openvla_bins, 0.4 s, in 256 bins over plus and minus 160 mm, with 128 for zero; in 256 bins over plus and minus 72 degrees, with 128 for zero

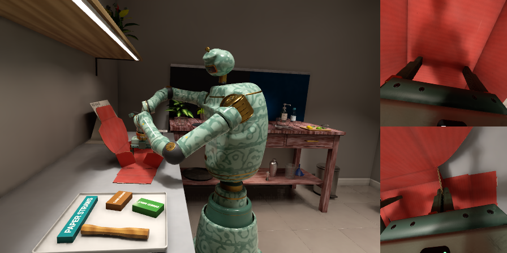R -297 88 1250, -30 94 14, -6 -16 98, 3. L -237 173 1100, -5 97 25, 100 4 4, 99. Base. Camera 384, 5 -98 -17

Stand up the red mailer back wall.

145 142 131 128 127 131 7 128 128 128 128 128 128 231 128 128 128
